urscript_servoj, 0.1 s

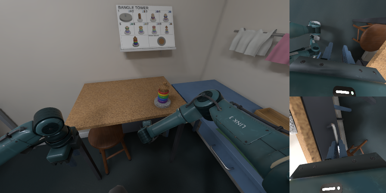R joints 80 15 -130 84 -149 69 22, 562 -149 728, 68 -30 -67, -71 0 -71, 10. L joints 49 48 -54 121 68 -107 152, 376 205 865, 0 2 -100, 100 0 0, 32. Torso joints 359. Base. Head -12 35. Camera 115 -18 1304, 80 -17 -57, -21 -98 0
servoj([1.4046, 0.2613, -2.2602, 1.4699, -2.5953, 1.1993, 0.3775]) # right
rq_move(232) # right
servoj([0.8576, 0.8372, -0.9453, 2.1183, 1.1944, -1.8628, 2.6513]) # left
rq_move(180) # left
set_torso([0.359])
set_base([0.000, 0.000, 0.0000])
set_head([-0.2081, 0.6092])

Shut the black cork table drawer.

servoj([1.4005, 0.2602, -2.2546, 1.4440, -2.5868, 1.1843, 0.3709]) # right
rq_move(238) # right
servoj([0.8581, 0.8361, -0.9458, 2.1177, 1.1943, -1.8636, 2.6517]) # left
set_head([-0.2078, 0.6111])
